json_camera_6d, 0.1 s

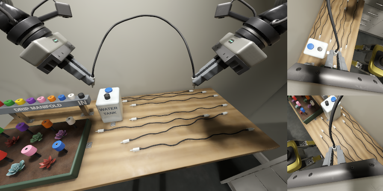R 161 -49 295, -51 56 65, 26 -62 74, 12. L -162 -50 295, 52 56 65, 25 62 -74, 12. Base. Head 0 40. Camera 437, 0 -77 -64
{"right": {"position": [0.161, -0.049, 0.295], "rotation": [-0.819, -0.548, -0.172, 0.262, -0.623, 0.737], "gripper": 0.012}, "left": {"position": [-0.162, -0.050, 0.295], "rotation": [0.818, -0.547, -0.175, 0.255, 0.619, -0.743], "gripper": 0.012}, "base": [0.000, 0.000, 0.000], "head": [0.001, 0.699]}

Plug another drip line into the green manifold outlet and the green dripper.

{"right": {"position": [0.161, -0.049, 0.295], "rotation": [-0.819, -0.547, -0.172, 0.262, -0.623, 0.737], "gripper": 0.000}, "left": {"position": [-0.163, -0.050, 0.295], "rotation": [0.818, -0.547, -0.176, 0.255, 0.619, -0.743], "gripper": 0.000}, "base": [0.000, 0.000, 0.039], "head": [0.003, 0.700]}
